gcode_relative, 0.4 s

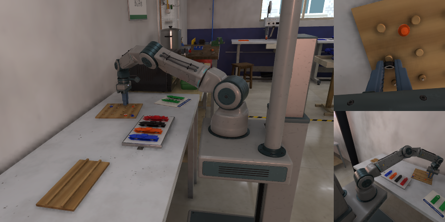R 636 -379 25, 0 0 -100, 3 100 0, 17. Base. Camera 127 945 499, 18 -92 -36, -98 -18 -3

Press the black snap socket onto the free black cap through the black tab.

G91 G1 X11.3 Y-0.1 Z3.9 A0.0 B0.0 C0.0 S0.4
